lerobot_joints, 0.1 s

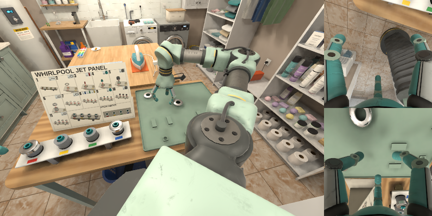R joints 86 95 -85 113 -125 110 59, 318 -527 111, 0 0 -100, -24 97 0, 71, tips 0 -43 146, 38 21 146, -37 22 146. L joints 110 25 -91 95 -111 118 -58, 483 88 261, 0 0 -100, 0 -100 0, 142, tips 0 82 147, 71 -41 147, -71 -41 147. Torso joints 381. Base. Head -59 45. Camera 66 -72 558, 36 -61 -71, -86 -51 0
{"right_j1.pos": 85.7, "right_j2.pos": 94.7, "right_j3.pos": -85.1, "right_j4.pos": 112.6, "right_j5.pos": -124.7, "right_j6.pos": 109.6, "right_j7.pos": 58.8, "right_grip.pos": 50, "right_thumb_x.pos": 0.0, "right_thumb_y.pos": -43.2, "right_thumb_z.pos": 146.2, "right_index_x.pos": 37.7, "right_index_y.pos": 21.5, "right_index_z.pos": 146.4, "right_middle_x.pos": -37.5, "right_middle_y.pos": 21.7, "right_middle_z.pos": 146.1, "left_j1.pos": 109.9, "left_j2.pos": 24.7, "left_j3.pos": -90.7, "left_j4.pos": 95.3, "left_j5.pos": -111.1, "left_j6.pos": 117.9, "left_j7.pos": -58.3, "left_grip.pos": 100, "left_thumb_x.pos": 0.0, "left_thumb_y.pos": 82.0, "left_thumb_z.pos": 146.6, "left_index_x.pos": 71.1, "left_index_y.pos": -41.0, "left_index_z.pos": 146.5, "left_middle_x.pos": -71.1, "left_middle_y.pos": -41.0, "left_middle_z.pos": 146.5, "t1.pos": 380.6, "forward.pos": 0.0, "left.pos": 0.0, "turn_left.pos": 0.0, "pan.pos": -59.2, "tilt.pos": 45.0}

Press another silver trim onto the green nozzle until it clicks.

{"right_j1.pos": 84.1, "right_j2.pos": 99.3, "right_j3.pos": -87.2, "right_j4.pos": 104.8, "right_j5.pos": -123.0, "right_j6.pos": 104.6, "right_j7.pos": 48.8, "right_grip.pos": 50, "right_thumb_x.pos": 0.0, "right_thumb_y.pos": -43.4, "right_thumb_z.pos": 146.2, "right_index_x.pos": 38.7, "right_index_y.pos": 22.3, "right_index_z.pos": 146.4, "right_middle_x.pos": -37.8, "right_middle_y.pos": 21.8, "right_middle_z.pos": 146.1, "left_j1.pos": 110.1, "left_j2.pos": 24.6, "left_j3.pos": -90.7, "left_j4.pos": 95.0, "left_j5.pos": -111.0, "left_j6.pos": 118.1, "left_j7.pos": -58.5, "left_grip.pos": 100, "left_thumb_x.pos": 0.0, "left_thumb_y.pos": 82.0, "left_thumb_z.pos": 146.6, "left_index_x.pos": 71.1, "left_index_y.pos": -41.0, "left_index_z.pos": 146.5, "left_middle_x.pos": -71.1, "left_middle_y.pos": -41.0, "left_middle_z.pos": 146.5, "t1.pos": 378.4, "forward.pos": -0.1, "left.pos": -0.1, "turn_left.pos": 0.0, "pan.pos": -59.2, "tilt.pos": 45.0}
